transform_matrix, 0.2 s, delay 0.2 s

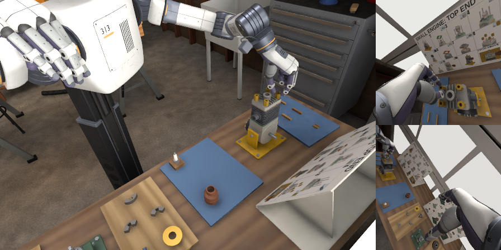R 292 -345 494, 0 0 -100, 100 0 0, 96, tips 15 -12 123, 21 106 124, 4 106 125, -13 107 122, -28 104 102. L 618 87 221, 0 0 -100, -100 10 0, 5, tips 15 -32 124, 15 -60 126, 7 -44 74, -10 -40 66, -21 -39 60. Base. Camera 659 -577 668, -37 65 -67, 91 41 -10
right matrix: 0.001 1.000 0.001 0.292 1.000 -0.001 0.000 -0.345 0.000 0.001 -1.000 0.494; gripper: 0.096; thumb: 0.015 -0.012 0.123; index: 0.021 0.106 0.124; middle: 0.004 0.106 0.125; ring: -0.013 0.107 0.122; little: -0.028 0.104 0.102
left matrix: -0.097 -0.995 -0.004 0.618 -0.995 0.096 0.002 0.087 -0.001 0.004 -1.000 0.221; gripper: 0.005; thumb: 0.015 -0.032 0.124; index: 0.015 -0.060 0.126; middle: 0.007 -0.044 0.074; ring: -0.010 -0.040 0.066; little: -0.021 -0.039 0.060
base: 0.000 0.000 0.000

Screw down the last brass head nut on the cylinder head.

right matrix: 0.001 1.000 0.002 0.292 1.000 -0.001 -0.001 -0.344 -0.001 0.002 -1.000 0.495
left matrix: -0.127 -0.992 -0.003 0.617 -0.992 0.127 0.001 0.087 -0.001 0.003 -1.000 0.218; gripper: 0.000; thumb: 0.016 -0.040 0.122; index: 0.018 -0.050 0.123; middle: 0.007 -0.044 0.071; ring: -0.010 -0.040 0.064; little: -0.021 -0.039 0.058
